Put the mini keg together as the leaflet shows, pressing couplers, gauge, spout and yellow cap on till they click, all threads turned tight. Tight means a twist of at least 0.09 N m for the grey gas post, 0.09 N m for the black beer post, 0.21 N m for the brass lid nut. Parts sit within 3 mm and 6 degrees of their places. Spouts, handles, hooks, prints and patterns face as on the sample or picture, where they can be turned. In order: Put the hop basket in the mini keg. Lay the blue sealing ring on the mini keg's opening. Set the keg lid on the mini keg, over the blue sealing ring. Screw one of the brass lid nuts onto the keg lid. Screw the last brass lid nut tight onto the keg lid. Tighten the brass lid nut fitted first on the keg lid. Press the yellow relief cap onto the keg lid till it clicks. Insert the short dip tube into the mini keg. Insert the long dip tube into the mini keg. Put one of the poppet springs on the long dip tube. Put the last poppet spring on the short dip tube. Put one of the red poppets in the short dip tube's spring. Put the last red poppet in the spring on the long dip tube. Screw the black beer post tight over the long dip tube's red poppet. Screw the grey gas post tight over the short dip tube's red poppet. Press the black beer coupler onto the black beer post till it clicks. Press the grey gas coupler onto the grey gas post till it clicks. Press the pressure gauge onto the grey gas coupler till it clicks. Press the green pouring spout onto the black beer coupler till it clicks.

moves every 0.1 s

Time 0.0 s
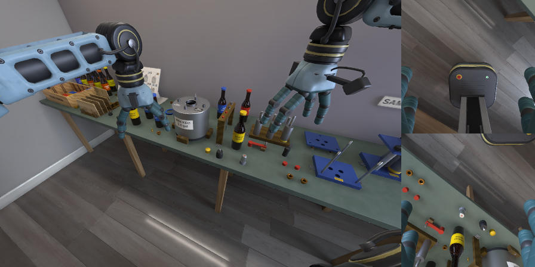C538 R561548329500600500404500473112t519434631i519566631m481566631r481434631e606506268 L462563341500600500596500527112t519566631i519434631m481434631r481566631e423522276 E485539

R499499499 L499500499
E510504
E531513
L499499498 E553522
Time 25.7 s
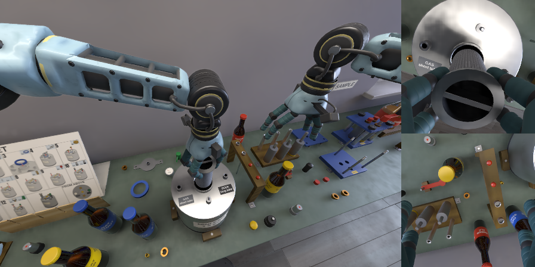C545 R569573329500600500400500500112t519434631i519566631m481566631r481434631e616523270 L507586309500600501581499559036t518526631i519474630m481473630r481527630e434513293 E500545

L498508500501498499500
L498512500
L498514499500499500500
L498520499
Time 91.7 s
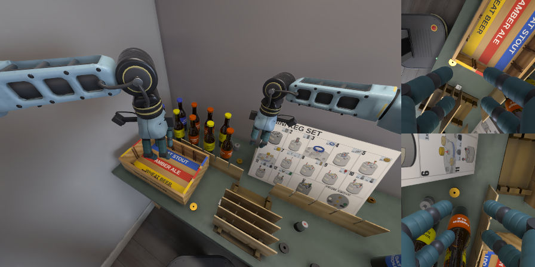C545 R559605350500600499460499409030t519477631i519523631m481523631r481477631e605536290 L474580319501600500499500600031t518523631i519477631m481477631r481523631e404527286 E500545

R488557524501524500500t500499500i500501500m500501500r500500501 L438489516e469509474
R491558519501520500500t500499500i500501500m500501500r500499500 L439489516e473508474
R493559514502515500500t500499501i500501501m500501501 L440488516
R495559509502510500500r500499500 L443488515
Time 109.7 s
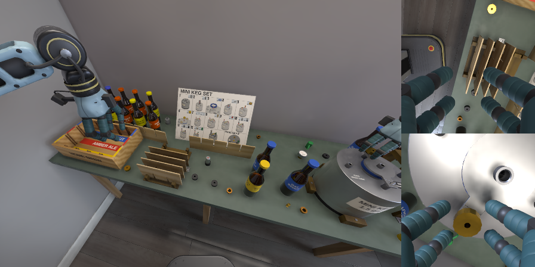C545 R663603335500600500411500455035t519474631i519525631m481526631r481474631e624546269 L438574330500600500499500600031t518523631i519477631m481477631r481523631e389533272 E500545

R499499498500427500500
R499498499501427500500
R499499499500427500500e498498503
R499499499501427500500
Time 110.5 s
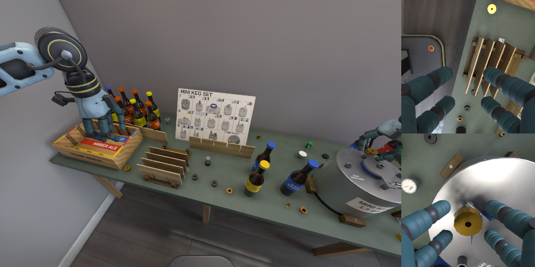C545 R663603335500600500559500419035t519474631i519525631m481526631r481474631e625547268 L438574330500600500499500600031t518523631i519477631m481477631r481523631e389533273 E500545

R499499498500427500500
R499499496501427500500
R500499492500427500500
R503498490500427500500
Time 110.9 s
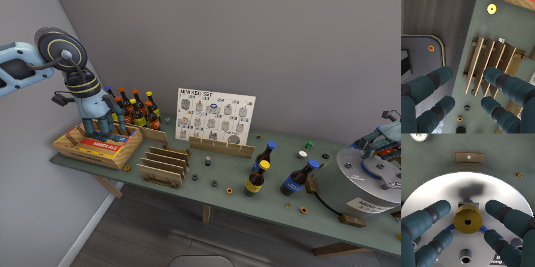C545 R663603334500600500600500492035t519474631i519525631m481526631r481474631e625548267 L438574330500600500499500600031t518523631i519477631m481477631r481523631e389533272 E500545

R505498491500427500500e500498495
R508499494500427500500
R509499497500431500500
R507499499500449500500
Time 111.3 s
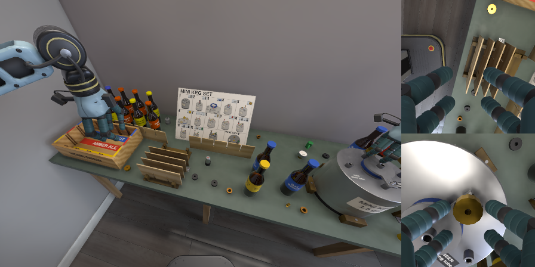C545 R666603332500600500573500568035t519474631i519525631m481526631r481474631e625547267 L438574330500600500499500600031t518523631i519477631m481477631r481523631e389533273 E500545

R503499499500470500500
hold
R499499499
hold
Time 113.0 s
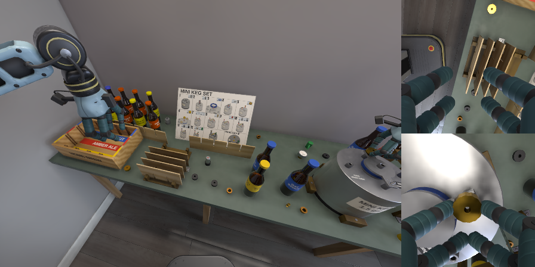C545 R667603333500600500565500576023t519480631i519519630m481507627r481493626e625547268 L438574330500600500499500600031t518523631i519477631m481477631r481523631e389533273 E500545

R493499494500549500500
R490499494500563500500
R488499495500569500500
R488498497500570500500
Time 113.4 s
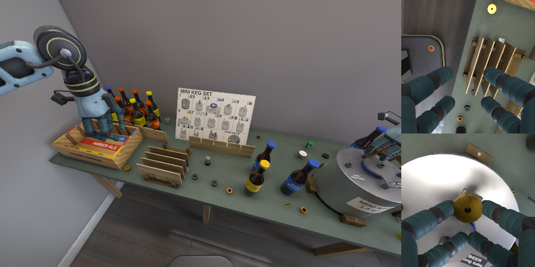C545 R664603331500600500599500515023t519480631i519519630m481507627r481493626e627548264 L438574330500600500499500600031t518523631i519477631m481477631r481523631e389533273 E500545

R488498500500571500500e501497495
R488499502500571500500
R489499504500571500500
R490499506500571500500
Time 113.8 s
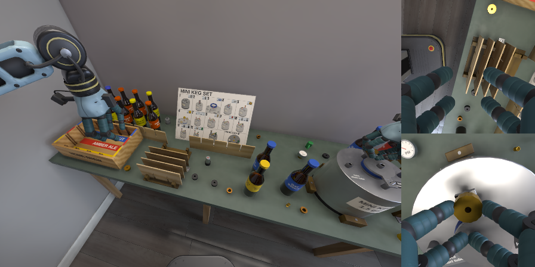C545 R660603332500600500577500437023t519481631i519519631m481507627r481493626e627547263 L438574330500600500499500600031t518523631i519477631m481477631r481523631e389533273 E500545

R492499508500571500500
R494499509500571500500
R496499510500571500500
R498499510501571500500
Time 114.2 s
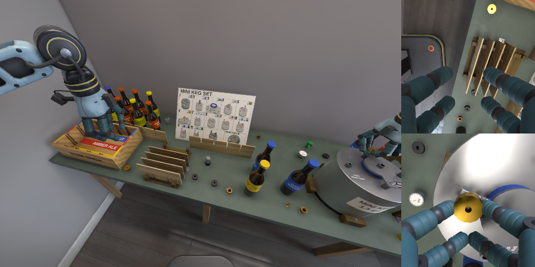C545 R659603335500600500505500400023t519481631i519520631m481507627r481493626e626547266 L438574330500600500499500600031t518523631i519477631m481477631r481523631e389533273 E500545

R500499510500571500500e492497517
R503499509500571500500e491497518
R505498509500571500500e489496519
R506499507500571499500
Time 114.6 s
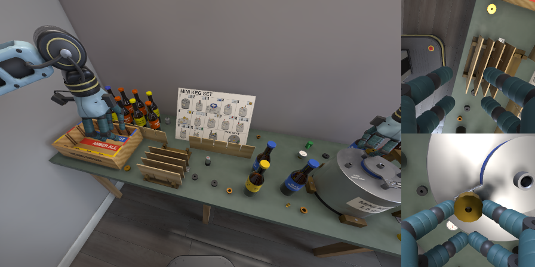C545 R660603339499600500429499430023t519481631i519520631m481507627r481493626e623546271 L438574330500600500499500600031t518523631i519477631m481477631r481523631e389533273 E500545

R508499505500571499500
R509499503500571500500
R510499501500571500500
R509499499500571500500
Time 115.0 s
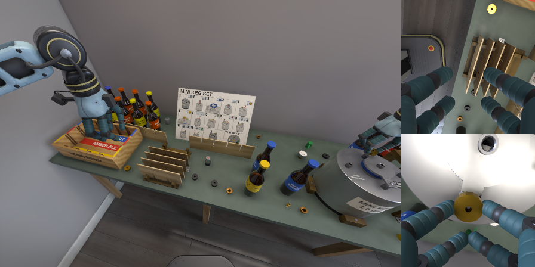C545 R664603340499600500400499506023t519481631i519520631m481507627r481493626e620547276 L438574330500600500499500600031t518523631i519477631m481477631r481523631e389533273 E500545

R509499497500570500500
R508499494500570500500
R507499492499571500500
R506499491499571500500
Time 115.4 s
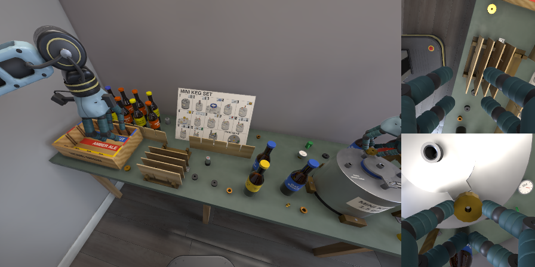C545 R667603338499600500437499578023t519481631i519519631m481507627r481493626e619548279 L438574330500600500499500600031t518523631i519477631m481477631r481523631e389533273 E500545

R504499490499571500500
R502498489500571499500
R500499489500567499500t500508497i500488496
R499499492500546500500t500503499i500496499m500499500r500501500
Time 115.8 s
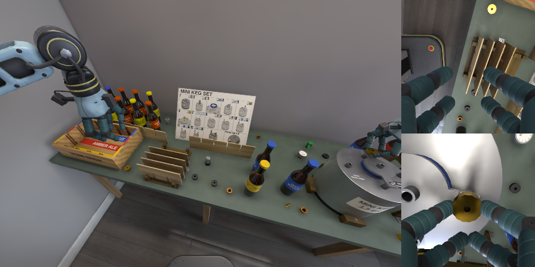C545 R668603335500600500513500599023t519479631i519519630m481507627r481493626e621547274 L438574330500600500499500600031t518523631i519477631m481477631r481523631e389533273 E500545

R498499495500521500500t500499500i500502500m500501500r500499500
R499499499500498500500t500498500i500504500m500503500r500497500
R499499501500482500500t500496500i500506500m500505500r500495500
R499499505501462500500t500495500i500506500m500512503r500488503
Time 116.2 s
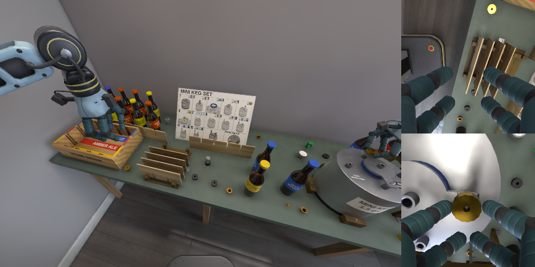C545 R668603335500600500511500599031t519476631i519523631m481511627r481489627e622547273 L438574330500600500499500600031t518523631i519477631m481477631r481523631e389533273 E500545

R498499507501445500500i500503500m500513503r500487504
R496499508500433500500t500499500m500512503r500489503
R493499509500428500500t500501500m500508502r500493502
R491499508500427500500r500495501
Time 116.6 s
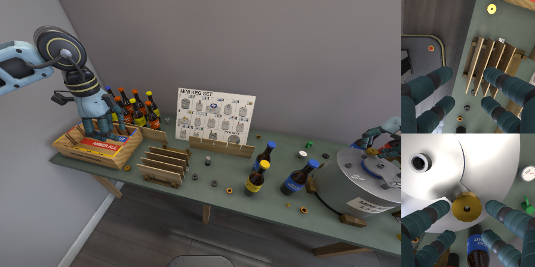C545 R667603338499600500439500579035t519474631i519525631m481523631r481477630e619548278 L438574330500600500499500600031t518523631i519477631m481477631r481523631e389533272 E500545

R490499506500426500500
R489499503501426499500e503494496
R488499501501426499500m500501500e506494491 Le500499501
R488499498500427500500
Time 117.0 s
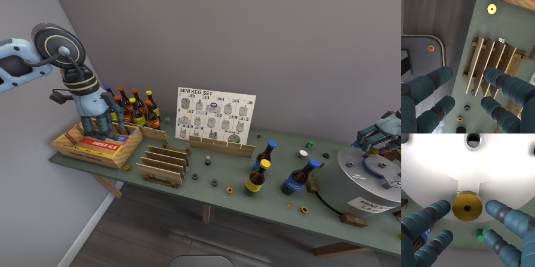C545 R663602340500600500400500504035t519474631i519525631m481525631r481475631e619546277 L438573330500600500499500600031t518523631i519477631m481477631r481523631e389533272 E500545

R488498496500427500500
R489499494500426500500
R490499492501426500500
R491499490500426500500
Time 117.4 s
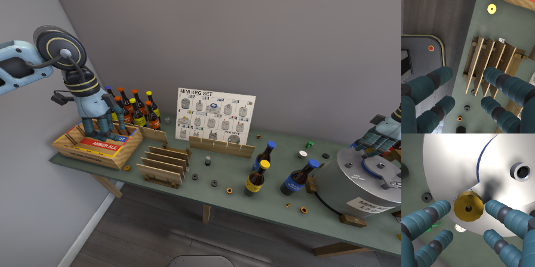C545 R660603339500600500433500426035t519474631i519525631m481525631r481475631e623546272 L438574330500600500499500600031t518523631i519477631m481477631r481523631e389533272 E500545

R493499489500427500500
R495499488500427500500
R498499488500427500500
R501499487500426500500
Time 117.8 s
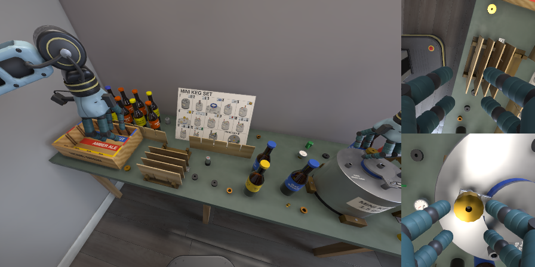C545 R659603335500600500513500401035t519474631i519525631m481525631r481475631e626547266 L438574330500600500499500600031t518523631i519477631m481477631r481523631e389533272 E500545

R503499488500426500500e504500491
R505499489500426501500e502499494
R507499491500427501500e500499496
R508499493500427500500
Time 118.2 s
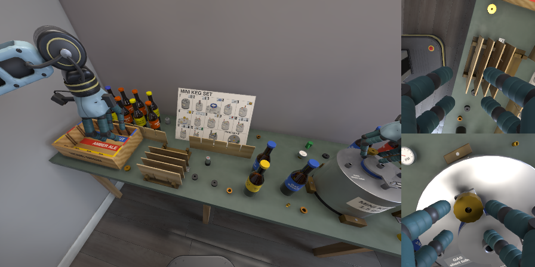C545 R661603332500600500584500446035t519474631i519525631m481525631r481475631e627547263 L438574330500600500499500600031t518523631i519477631m481477631r481523631e389533273 E500545

R509499495501426500500
R510499497500426500500
R511499499500426500500
R510499502500426500500
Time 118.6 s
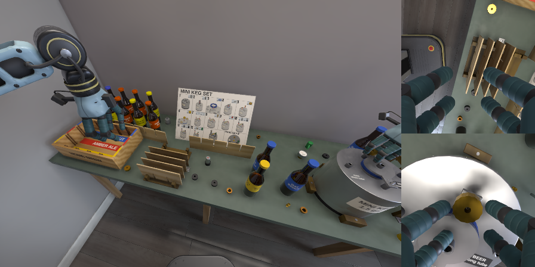C545 R664603331500600500596500529035t519474631i519525631m481525631r481475631e627548264 L438574330500600500499500600031t518523631i519477631m481477631r481523631e389533273 E500545

R509499504500430500500
R505499503501448500500
R502499501501470500500
R500499500500487499500
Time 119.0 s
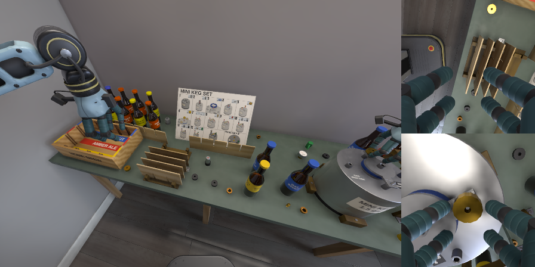C545 R667603332499600500565500576035t519474631i519525631m481525631r481475631e625548268 L438574330500600500499500600031t518523631i519477631m481477631r481523631e389533272 E500545

R500499499500496499500
hold
R499499499
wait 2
Rt500512500i500489500m500489500r500511500
